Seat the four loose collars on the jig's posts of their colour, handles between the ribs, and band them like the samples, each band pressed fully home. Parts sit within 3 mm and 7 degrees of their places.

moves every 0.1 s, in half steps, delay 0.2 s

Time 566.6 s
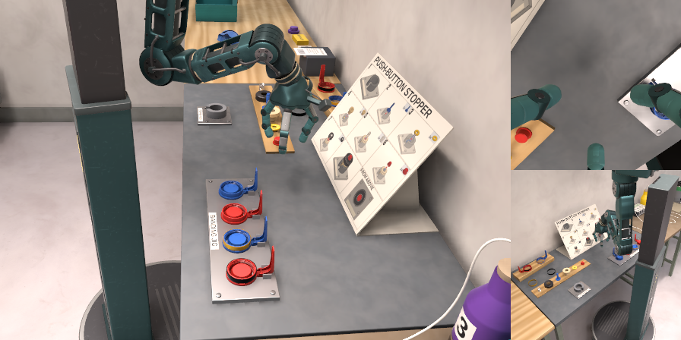C533 R523641502497600499408497460074t500455652i539523652m461523652e450604515

R528514636506444500500
R525514639506444500500
R525512639504446499500
R524510641504448499500
R525510642503448500500
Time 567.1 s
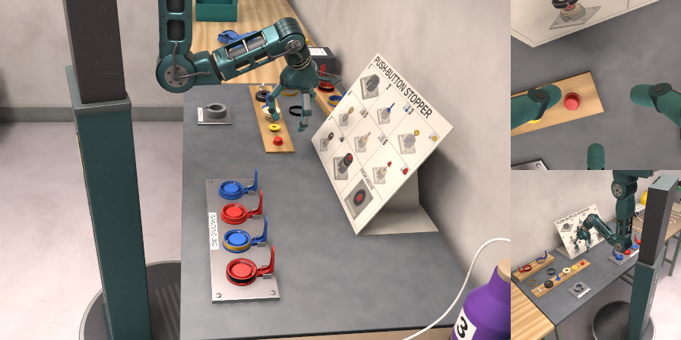C533 R531644536497600500438498421074t500455652i539523652m461523652e460605510

R525510642501448499500
R524510641501448499500
R523510639503450497500
R520508633503452497500
R516506615503460497500
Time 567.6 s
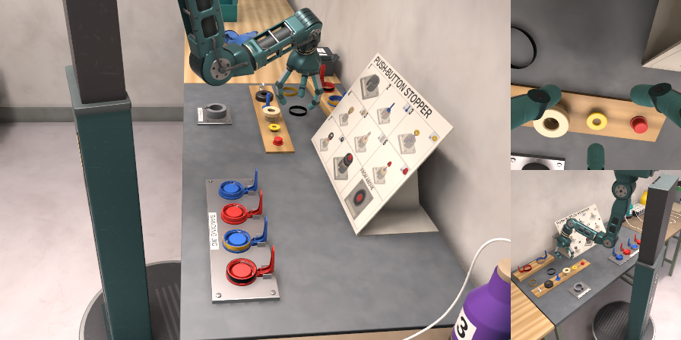C533 R537647571497600499480498402074t500455652i539523652m461523652e480603521

R511506592503468497500
R506516564503478497500
R502528540501486499500
R501534518
R500532506
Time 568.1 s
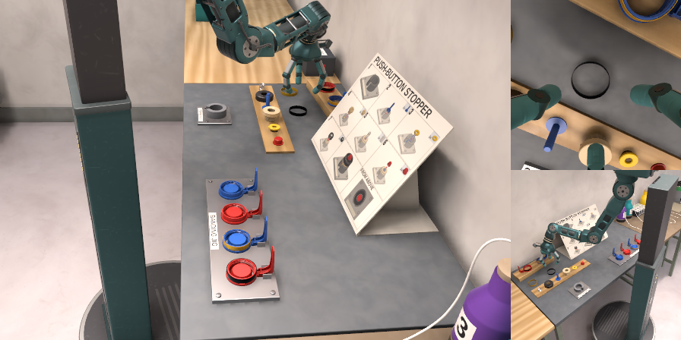C533 R540649597500600499513499401074t500455652i539523652m461523652e493596537

R500522500
hold
hold
hold
R499512496
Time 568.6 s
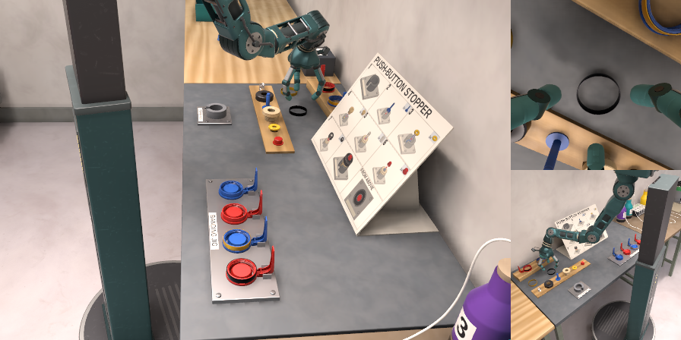C533 R541655600500600499515499401074t500455652i539523652m461523652e494595539

R499524493
R499538490
R499544493
R499544496
R501536499t500503500i498499500m502499500
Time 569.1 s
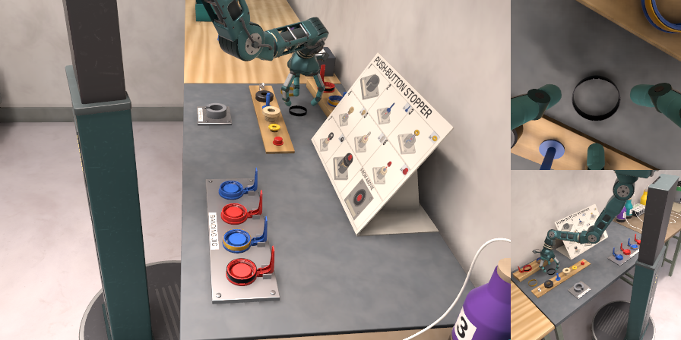C533 R540661598500600499515499401074t500455652i539523652m461523652e494595538

R500526500i496498500m504497500
R500516500t500511498i487492497m514492497
Rt500503500i497498500m503498500
R500502500t500498501i502501501m497501501
Rt500495501i506503501
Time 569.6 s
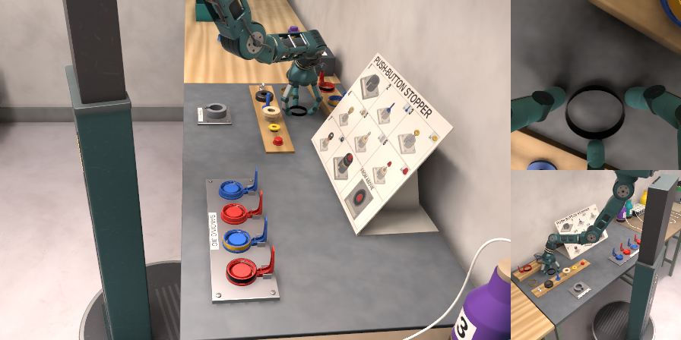C533 R540668598500600499515499401058t500461652i532518651m468518651e495594539

Rt500507499i491495498m509495498
R499502499500498500500t500518495i478488493m521488493
Rt500524492i471483488m529483487
Ri475486489m525486489
hold
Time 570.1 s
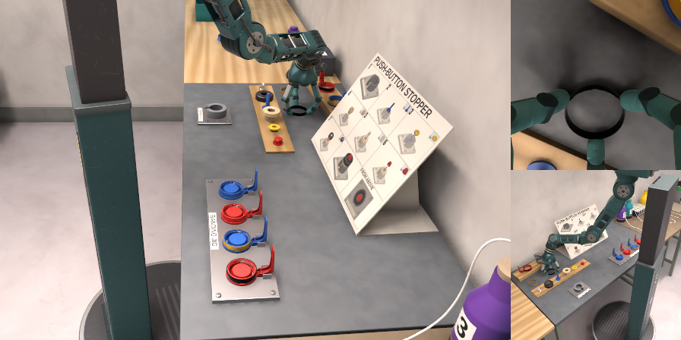C533 R540668598500600500516500401053t500464652i530517651m471517651e495594539

Rt500519494
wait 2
R500478500
R500452500
R500430500
R500420497500502500500
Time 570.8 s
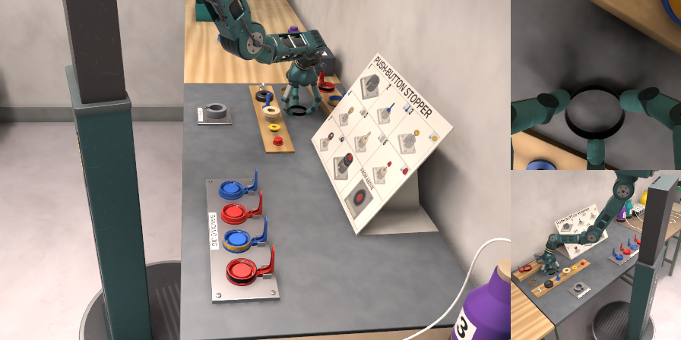C533 R540667598500600500516500401052t500464651i530517651m471517651e495595538

R499424490500504500500
R498438477499510501500
R495464455499518501500
R492482431500526503500
R481492405498536504500
